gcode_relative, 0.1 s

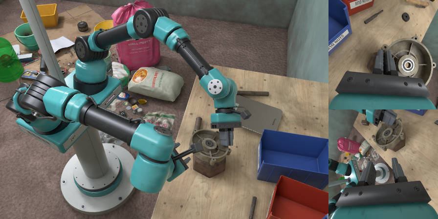R 741 -212 260, 1 77 -64, 86 -34 -39, 42. L 828 -15 139, 42 -66 -63, -69 -68 25, 6. Camera 966 -640 1016, -35 56 -75, 86 50 -3

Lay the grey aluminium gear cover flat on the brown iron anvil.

T1 G91 G1 X-0.4 Y-2.6 Z-1.4 A-3.1 B-1.1 C2.3 S41.7
T2 G91 G1 X1.9 Y2.1 Z-5.6 A2.8 B-2.2 C-2.1 S0.0
